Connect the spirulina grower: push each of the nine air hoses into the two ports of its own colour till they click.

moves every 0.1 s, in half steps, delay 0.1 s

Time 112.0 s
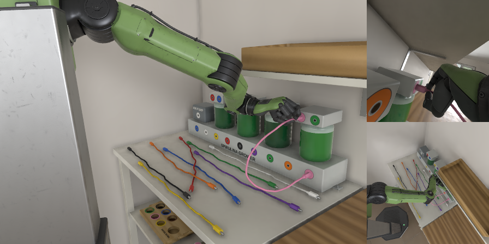C517 R584574467569565468539429441000t517537605i519554608m506545563r490543555e519526436

R502500501502500501500t502511494i502488492m500500501r500500501
R499500502t502503498i501499497m500499505r500498505
Rt501493502i499510499m500501508r500500507
Rt500490502i498513500m500499509r500498508
R500500500t500489502i498513501m500499507r500498506
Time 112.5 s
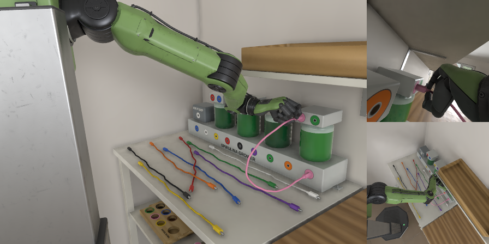C517 R584574466568566468540430441003t517534606i519559607m506545569r490542561e519527436

Rt500495500i499506501
Ri499501500
hold
R496496503498498499500
R490488506497492496500
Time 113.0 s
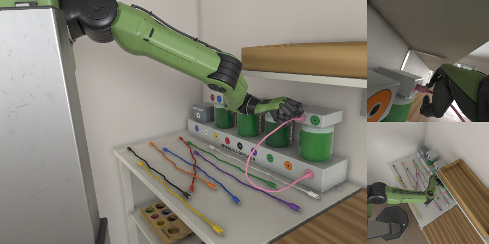C517 R584574466568566468540430441014t517526607i517567608m506543574r490540566e519527436

R481480515496482494500
R473476522495472493500
R459480533495466497500
R441492540495462504500
R432512537496464512500
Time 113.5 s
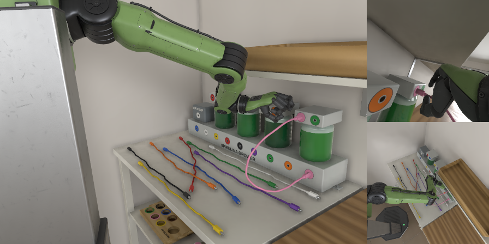C517 R577569473576562482549426454014t517526607i517567608m506543574r490540566e522520432

R430534527499466520500
R433558513500470527500
R439578496501474532500
R450594488501474537500
R461602489501472538500
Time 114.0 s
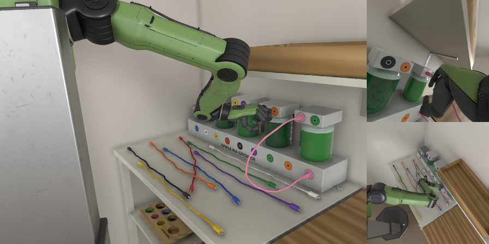C517 R559584477563577502575440472014t517526607i517567608m506543574r490540566e523518427

R465600498501468541500
R467594512500464543500
R463578528500462540500
R458558539502460535500
R455540540502464530500
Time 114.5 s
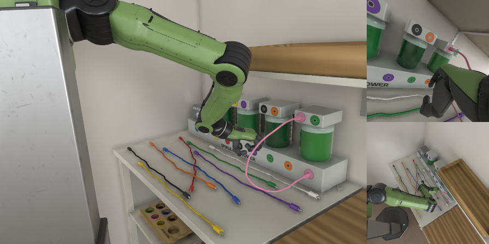C517 R548608481528594517596471499014t517526607i517567608m506543574r490540566e522520419

R457526536503468524500
R469514525503480515500
R486504511
hold
hold
